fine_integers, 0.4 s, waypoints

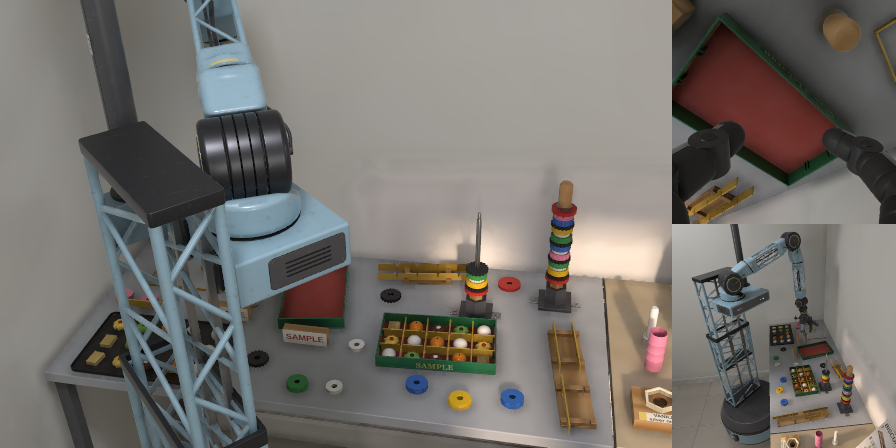R 334 482 914, 20 2 -98, -10 100 0, 62, tips 0 -44 176, 30 125 157, 0 42 178, -30 125 157. Base. Camera -409 -1048 2009, 44 74 -51, 84 -54 -6
33371,48234,91439,-1404,29323,118,6229,0,-4376,17581,3034,12463,15702,0,4183,17794,-3034,12461,15713,0,0,0

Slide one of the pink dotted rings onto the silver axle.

21844,57285,89733,-7793,29355,383,6286,0,-4417,17585,3034,12515,15706,0,4251,17794,-3034,12454,15740,1,0,0
